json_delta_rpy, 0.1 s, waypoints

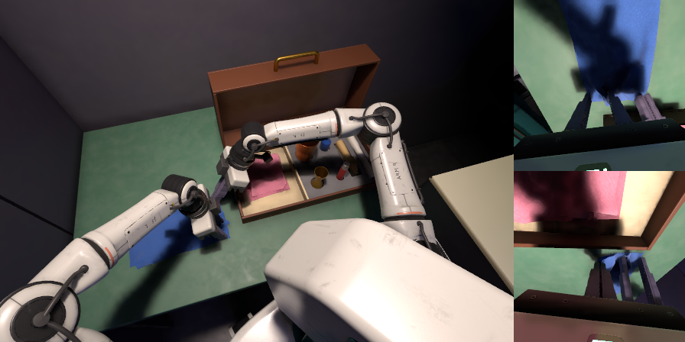R 485 2 860, 6 53 -85, -93 34 15, 2. L 402 34 837, -11 -19 -98, 95 -30 -5, 40. Base. Camera 123 88 1584, 44 -29 -85, -56 -83 -1

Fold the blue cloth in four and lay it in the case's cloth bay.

{"right": {"position": {"x": 0.2, "y": 0.1, "z": -0.1}, "rotation": {"roll": -0.1, "pitch": 0.2, "yaw": 0.0}, "grip": 0.00}, "left": {"position": {"x": -2.5, "y": 0.9, "z": -4.0}, "rotation": {"roll": -0.1, "pitch": -0.5, "yaw": 0.0}, "grip": 0.31}}
